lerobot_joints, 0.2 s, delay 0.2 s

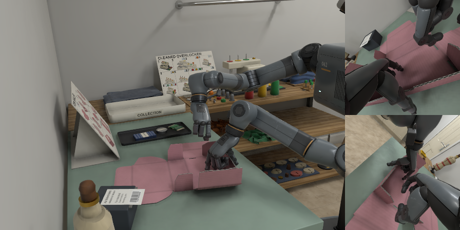R joints 55 36 -41 87 78 -76 -41, 627 -53 89, 13 -9 -99, 5 100 -8, 16, tips 18 23 107, 26 68 109, 6 44 70, -13 40 64. L joints 35 26 -40 102 21 -95 63, 584 90 26, -17 -6 -98, -96 -22 18, 65, tips 18 8 124, 29 -104 124, 6 -44 75, -13 -40 66. Torso joints 548. Base. Camera 863 1034 581, -11 -94 -33, -99 13 -5
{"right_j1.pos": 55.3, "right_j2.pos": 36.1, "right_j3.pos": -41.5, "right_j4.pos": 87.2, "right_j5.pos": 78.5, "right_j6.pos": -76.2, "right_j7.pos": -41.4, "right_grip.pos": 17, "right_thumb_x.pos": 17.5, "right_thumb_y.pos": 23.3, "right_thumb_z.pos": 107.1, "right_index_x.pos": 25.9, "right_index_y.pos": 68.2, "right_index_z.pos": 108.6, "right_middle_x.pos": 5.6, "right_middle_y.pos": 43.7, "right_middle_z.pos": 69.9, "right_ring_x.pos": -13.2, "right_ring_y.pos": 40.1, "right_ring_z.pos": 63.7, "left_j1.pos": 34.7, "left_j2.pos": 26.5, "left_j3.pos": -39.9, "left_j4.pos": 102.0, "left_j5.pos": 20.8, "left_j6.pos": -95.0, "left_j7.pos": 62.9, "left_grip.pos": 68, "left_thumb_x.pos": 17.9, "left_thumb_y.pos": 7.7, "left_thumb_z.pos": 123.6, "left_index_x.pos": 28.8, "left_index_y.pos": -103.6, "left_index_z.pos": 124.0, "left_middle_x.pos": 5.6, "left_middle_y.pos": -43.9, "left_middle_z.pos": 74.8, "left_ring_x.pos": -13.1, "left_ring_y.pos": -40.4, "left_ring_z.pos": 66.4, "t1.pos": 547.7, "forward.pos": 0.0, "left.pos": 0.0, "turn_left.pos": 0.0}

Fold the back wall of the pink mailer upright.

{"right_j1.pos": 70.0, "right_j2.pos": 25.0, "right_j3.pos": -41.4, "right_j4.pos": 54.3, "right_j5.pos": 80.7, "right_j6.pos": -75.0, "right_j7.pos": -57.4, "right_grip.pos": 16, "right_thumb_x.pos": 17.2, "right_thumb_y.pos": 23.8, "right_thumb_z.pos": 106.9, "right_index_x.pos": 25.5, "right_index_y.pos": 68.1, "right_index_z.pos": 108.4, "right_middle_x.pos": 5.6, "right_middle_y.pos": 44.0, "right_middle_z.pos": 74.5, "right_ring_x.pos": -13.2, "right_ring_y.pos": 40.2, "right_ring_z.pos": 66.1, "left_j1.pos": 34.9, "left_j2.pos": 26.0, "left_j3.pos": -40.0, "left_j4.pos": 100.2, "left_j5.pos": 22.3, "left_j6.pos": -95.4, "left_j7.pos": 62.4, "left_grip.pos": 53, "left_thumb_x.pos": 18.1, "left_thumb_y.pos": 9.3, "left_thumb_z.pos": 123.4, "left_index_x.pos": 27.8, "left_index_y.pos": -90.5, "left_index_z.pos": 126.9, "left_middle_x.pos": 5.6, "left_middle_y.pos": -44.2, "left_middle_z.pos": 74.2, "left_ring_x.pos": -13.2, "left_ring_y.pos": -40.4, "left_ring_z.pos": 66.5, "t1.pos": 547.0, "forward.pos": 0.0, "left.pos": 0.0, "turn_left.pos": 0.0}
